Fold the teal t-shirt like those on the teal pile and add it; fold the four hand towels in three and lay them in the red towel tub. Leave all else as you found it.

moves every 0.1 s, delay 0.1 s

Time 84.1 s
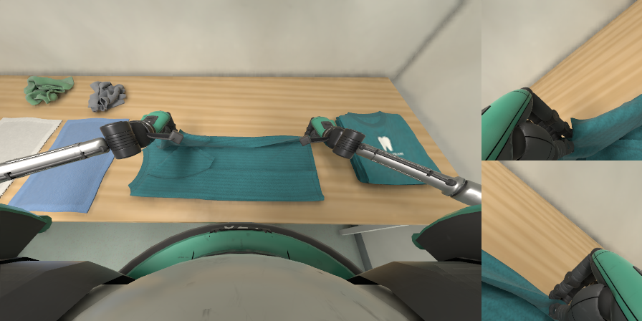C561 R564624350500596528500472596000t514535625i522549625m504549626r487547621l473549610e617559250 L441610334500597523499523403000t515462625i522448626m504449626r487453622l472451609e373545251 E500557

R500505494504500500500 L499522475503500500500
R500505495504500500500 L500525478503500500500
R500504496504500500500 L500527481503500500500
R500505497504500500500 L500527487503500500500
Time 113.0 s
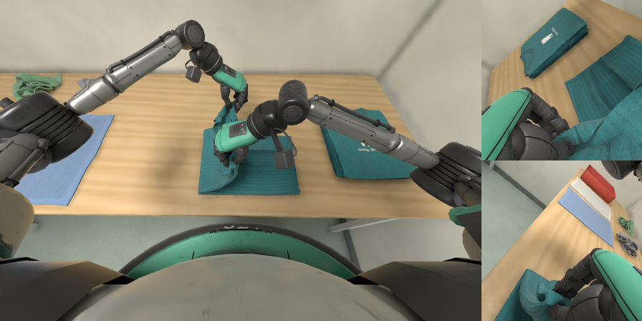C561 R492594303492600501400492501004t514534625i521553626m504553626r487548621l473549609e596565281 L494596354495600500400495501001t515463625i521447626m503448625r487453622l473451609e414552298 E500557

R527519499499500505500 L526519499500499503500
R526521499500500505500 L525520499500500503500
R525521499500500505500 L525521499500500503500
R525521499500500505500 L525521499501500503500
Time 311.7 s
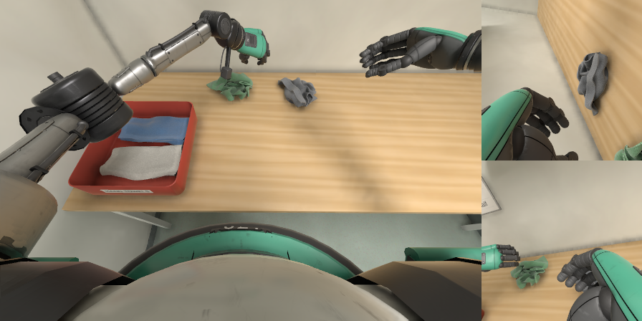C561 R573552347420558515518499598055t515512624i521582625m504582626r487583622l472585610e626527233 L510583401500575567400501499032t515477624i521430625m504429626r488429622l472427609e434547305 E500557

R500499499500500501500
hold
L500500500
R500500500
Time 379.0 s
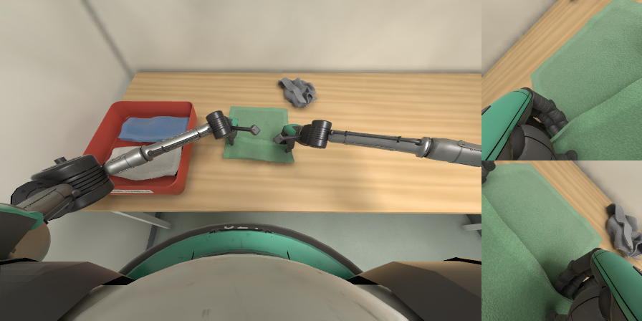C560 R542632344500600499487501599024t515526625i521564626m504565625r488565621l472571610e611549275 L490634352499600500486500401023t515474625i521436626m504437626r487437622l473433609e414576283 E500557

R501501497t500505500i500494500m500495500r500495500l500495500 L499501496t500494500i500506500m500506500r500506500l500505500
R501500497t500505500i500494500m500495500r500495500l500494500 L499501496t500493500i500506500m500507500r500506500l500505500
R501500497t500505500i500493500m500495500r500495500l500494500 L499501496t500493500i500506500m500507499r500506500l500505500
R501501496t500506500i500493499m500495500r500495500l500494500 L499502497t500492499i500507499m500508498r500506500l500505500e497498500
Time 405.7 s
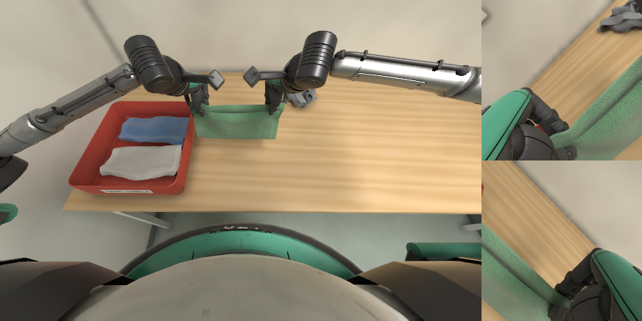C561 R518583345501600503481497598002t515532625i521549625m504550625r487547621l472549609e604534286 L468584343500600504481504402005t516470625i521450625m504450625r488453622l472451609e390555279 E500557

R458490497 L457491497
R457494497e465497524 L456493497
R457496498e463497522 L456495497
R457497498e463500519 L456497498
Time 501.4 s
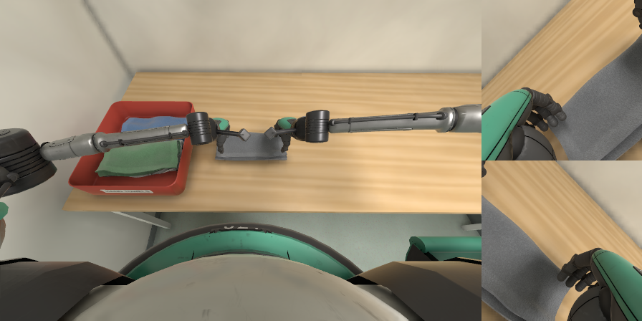C561 R534618338500600500485500599055t515512624i521582625m504582625r487583622l472584609e608532282 L482619337500600500484500401056t515489625i521418625m504418625r487417622l472416609e398558285 E500557

R498505494501498500500 L501506494502502500500
R498507492502498500500 L501508492502502500500
R498511492502498500500 L501512492502502500500
R499514493502499500500 L500515494
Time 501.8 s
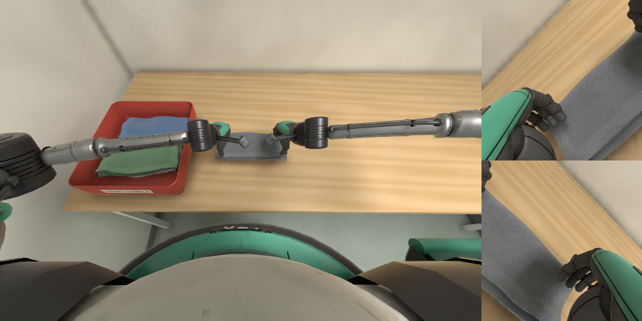C561 R533620336500600502483498598054t515512624i521581625m504581625r487582622l472584609e609534282 L483622334500600502482502402054t515488625i521418625m504419625r487418622l472417609e397559284 E500557

R500516495501499500500 L500517496501501500500
R500516498e496507503 L500516498
R500515499e495506504 L500515498
R500513498e496505503 L500513499
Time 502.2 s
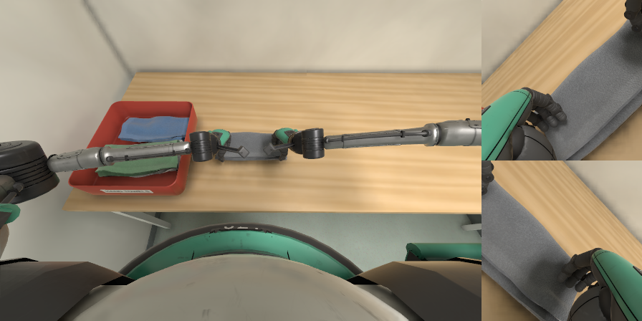C561 R533627334500600503481497598054t515512624i521581625m504581625r487582622l472584609e608537282 L483629333500600504480503402054t515488625i521418625m504419625r487418622l472417609e397562282 E500557

R500509499 L500509500
R500505500 L500506500
R500503500
hold
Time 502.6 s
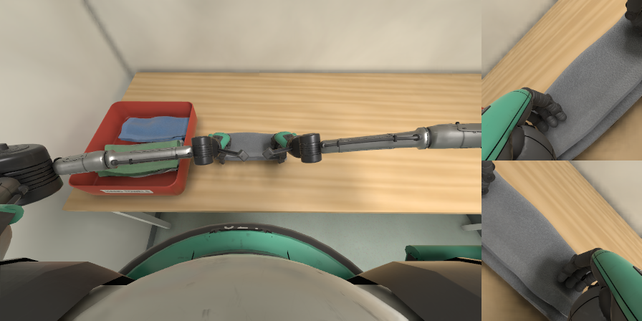C560 R533631334500600503481497598054t515512624i521581625m504581625r487582622l472584609e607539283 L483633333500600504480504402054t515488625i521418625m504419625r487418622l472417609e398564281 E500557

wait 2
R500501500m501500500 L500501500
R500502500 L500502500m500499500
hold
L500502500
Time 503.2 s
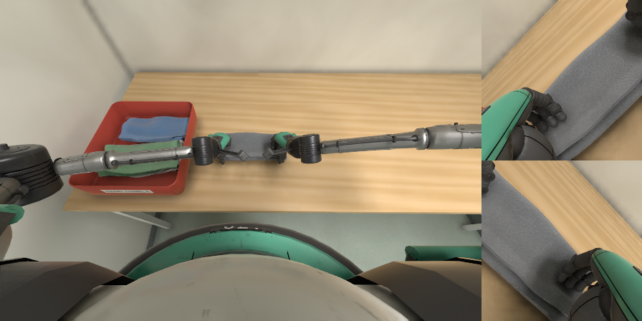C560 R533631334500600503481497598054t515512624i521581625m504581625r487582622l472584609e607540283 L483633333500600504480504402054t515488625i521419625m504419625r487418622l472417609e398564281 E500557

Li500501500
hold
R500501500
R500502500 L500502500
R500503500i499501501 L500503500
hold
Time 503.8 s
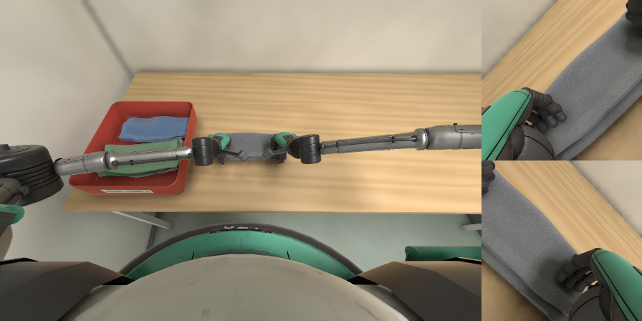C560 R533631334500600503482497598054t515512624i521581625m504581625r487582622l472584609e607540283 L483633333500600504480504402054t515488625i521419625m504419625r487418622l472417609e398564281 E500557

hold
R500502502t500503500i500498500m500498500r500497500l500498500 L500502501t500497500i500503501m500502501r500503500l500503500
R500502503t500505500i500495499m500495500r500495500l500496500 L500502502t500495499i500505500m500504500r500505500l500506500
R499501504t500505500i500495499r500495500l500496500 L501502503t500495500i500505500m500505500r500505500
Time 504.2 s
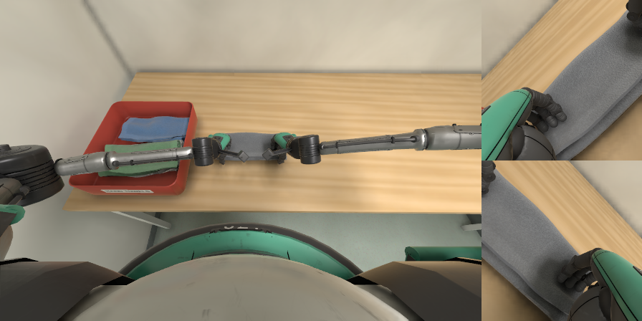C560 R533632334500600504482496598053t515513624i521580626m504581625r487582622l472584609e607540283 L483634333500600504480504402053t515488625i521419625m504419625r487419622l472417609e399564282 E500557

R499501503t500504500i500495499m500496500r500495500l500496500 L501502503t500495500i500506500m500505500r500505500l500506500e502498504
R500501503t500504500i500495500m500496500r500495500l500496500 L500502503t500496500i500505500m500504500r500505500l500506500
R500501503m500496500r500495500l500496500 L500502503t500496500i500505500m500504501r500506500l500506500
R500501503t500503500i500496500m500496500r500495500l500496500 L500502503t500496500i500506500m500504501r500506500l501506500
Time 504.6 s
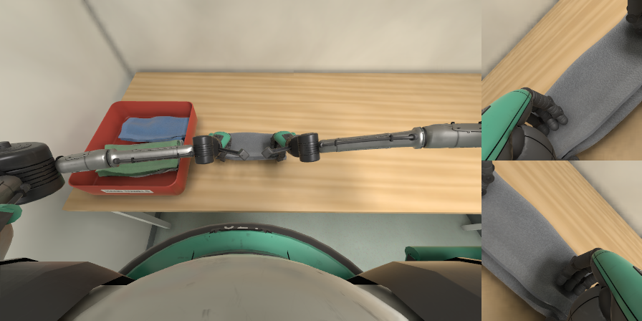C561 R533631336500600504481497598040t515519624i521574625m504574625r487574622l472578609e606540284 L483633335500600504480504402040t515481624i521426626m504426625r487426622l472426609e399563283 E500557

R500502503t500503500i500496500m500496500r500495500l500496500 L501503503t500496500i500506500m500504501r500506500l501505500
R499502503t500504500i500496500r500495500l500496500 L501503503t500496500i500506500m500505500r500506500l500505500
R499502503i500496500m500496500r500495500l500496500 L500502502t500495500i500506500m500505500r500506500l500505500
R500501503t500504500i500496500m500497501r500495500l500495500 L500503502t500495500i500506500m500505500r500506500l500505500
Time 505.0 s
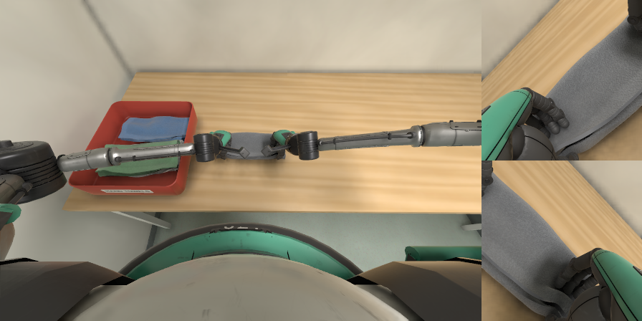C560 R532631337500600503482497598033t515522624i521570625m504570624r487568622l472573609e605540285 L483633336500600504480504402031t515478625i521432626m504432625r487432622l472433609e400563283 E500557

R500501504t500504500i500496500m500497501r500495500l500495500 L500503503t500495500i500507500r500506499l500505500
R500502504t500504500i500496500m500496501r500495500l500495500 L500503503t499494499i500508499m500505500r500507499l500505500
R499502504t500505500i500496500m500496500r500495500l500494500 L500503503t499493499i500508499m500504500r500506500l500505500
R500502503t499505500i500496500m500496500r500495500l500494500 L500503503i500508499m500504500r500505500l500505500
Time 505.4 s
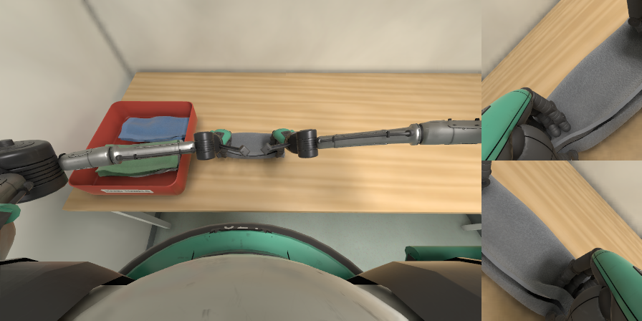C560 R532631339500600503481497598026t516524624i521565625m504566625r487563622l472567609e605540285 L484633337500600504480504402023t516475625i521437626m504436625r487438622l472438609e400563284 E500557

R500502504t499506500i500496500m500495500r500495500l501494500 L500503503t499494500m500504501r501506500l500505500
R500502504t499506499i500496500r500495500l501494500 L500503503t499499500i500507500m500504501r501506500l500505500
R500502504t499507499i500496500m500496500r500494500l500494500 L500503503i500507500m500504501r500506500l500505500
R500502503t499503499i500496500m500495500r500494500l500494500 L500504503i500507499m500505500r500507499l500505500
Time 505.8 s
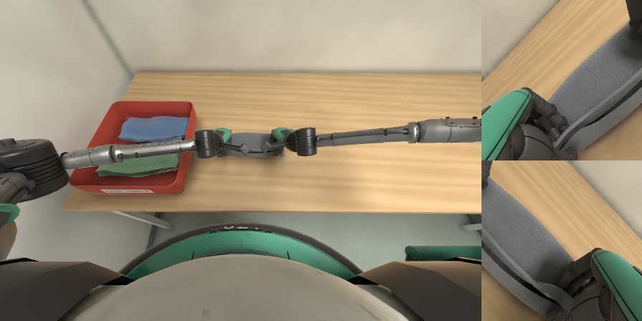C560 R532631340500600503481497598019t516526625i521561625m504561625r487557622l473560610e604540286 L484633339500600504480504402015t516472625i521443626m504441625r488444622l472445609e401563284 E500557

R501502503i500495500r500494500l500494500 L500504502i500508498m500506500r500507499l501505500
Ri500495500m500495500r500494499l500494500 Lm500506500
R501503501i500495500m500495500r500495499l500495500 Lm500506500
Ri500494500m500495500 Lm500506499
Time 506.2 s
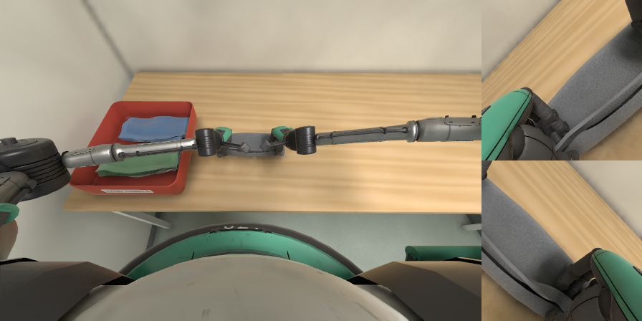C560 R531631341500600503481497598017t516525625i521557626m504557625r487550622l472552610e604540286 L484633340500600504480504402013t516476625i521450626m504447626r487450622l473451609e401563285 E500557

Ri500494500m500494500 Lt499489498m500502499
Ri500493498m500493499 Lt499484497i499505498m501503498
Rt499506499m500497499 Lt500480495i499507497
Rt500511498i500494498m501497498 L499504500m501504498
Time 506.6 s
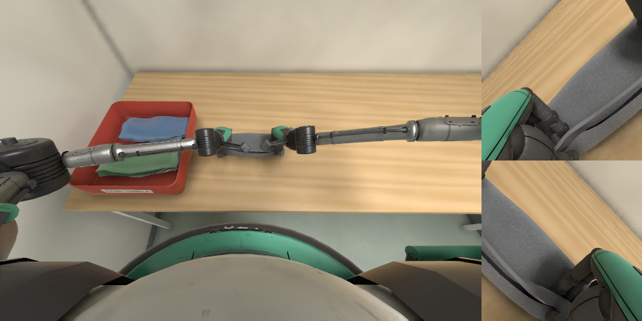C560 R531631341500600504481496598013t515524625i521552626m503552627r487547621l472549610e604540286 L484633340500600504480504402009t516474625i521452625m504448626r487451622l473451609e401563285 E500557

Rt500516497i500493498m501497498 Lm500504498
Rt501518496i499492497m501495497
Ri499491497 Lt500484496
R501503500t500516496
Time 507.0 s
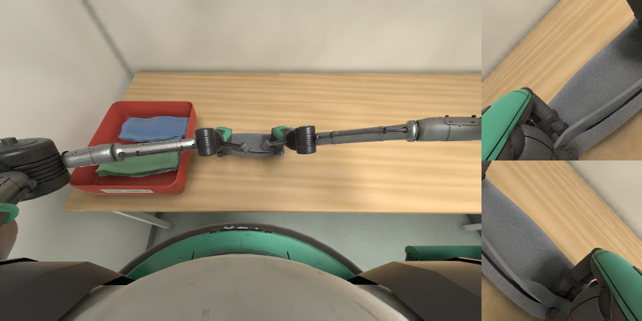C560 R531631341500600503481497598009t516527625i521551626m504552626r487547621l472549610e604540286 L484633340500600504480504402008t516472625i521451625m504448626r487451622l473451609e401563285 E500557

R501500501m500495498 L499500500
R501496501t500517496 L499496501
R502490503i499492497m500495498e501492500 L499490503
R502485504e502489500 L499485504
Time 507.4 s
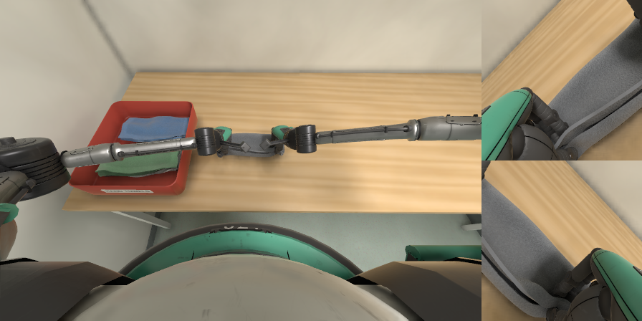C561 R531629341500600503481497598006t516529625i522550626m504550625r487547621l472549610e604538286 L484632340500600504480503402007t516472625i521451625m504448626r487451622l473451609e401562285 E500557

R501482504m500495499 L499482504
R501483503i499491497 L499482504
R501485504t501515496 L499484503
R500489503t501516496 L499489502
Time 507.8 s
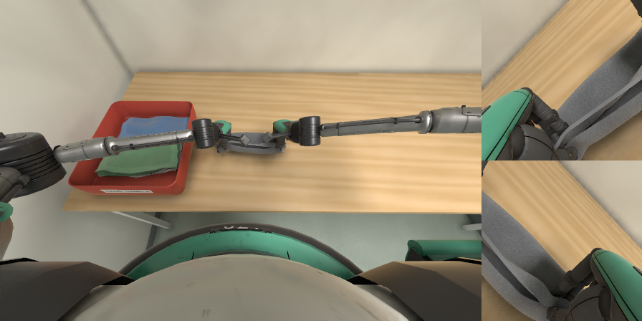C561 R532622343500600503481497598005t516530625i522550626m504549626r487547621l472549610e606534285 L484625341500600504480504402007t517471625i521451625m504449625r487452622l473451609e400560285 E500557

R500494501i498491497m501495498
hold
Rt500517496
hold
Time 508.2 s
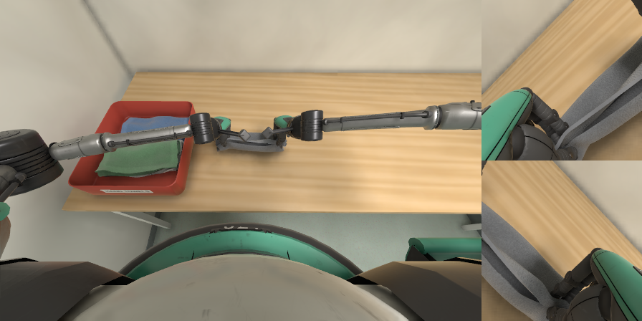C561 R532620343500600503481497598004t516530625i522550626m504549626r487547621l472549610e606534285 L484623342500600504480504402007t517471625i521451625m504449625r487452622l473451609e400559285 E500557

L500499500
hold
R500498500t500516495m500494497 L500497500
R500494500 L500494500e499495502
R500487501501500500500 L499487501501500500500e498492503
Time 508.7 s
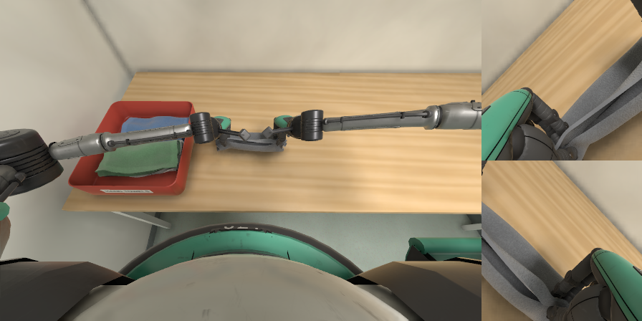C561 R532620343500600503481497598004t516531625i521551626m504549626r487547621l472549610e606533285 L484622342500600504480504402007t517471625i521451625m504449625r487452622l473451609e400559286 E500557

R500479502501499500500 L499480501501501500500
R499473504501499500500 L498473503501501501500
R498468506502499500500e502483498 L497468506501501501500
R497467508502498500500 L496466508501502500500
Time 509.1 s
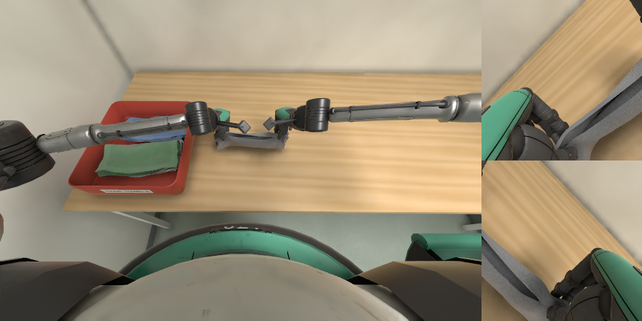C561 R532611344500600505481495598004t516531625i521551626m503549626r487547621l472549610e607530284 L483613343500600505479505402006t517471625i521451625m504449625r487452622l473451609e398556287 E500557

R497467510 L495466510501502500500
R496468512501498499500 L494467511502502500500
R495467514502498499500 L493467513e495483502
R493469516503499500500 L491469515502501500500t499485496
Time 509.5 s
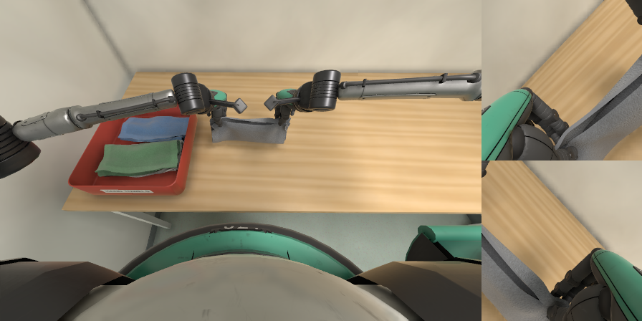C561 R530595350501600507477493597004t516531625i521551626m503549626r487547621l472549610e607522283 L481597348500600508477507403006t517471625i521450625m504449626r487452622l473451609e396548288 E500557

R490471518503499500500 L489470518503501501500
R488475520502499500500 L487474520503501501500
R486475522502499500500 L486475522503501500500
R486478521503498500500e486489512 L485479521502501500500r500501500
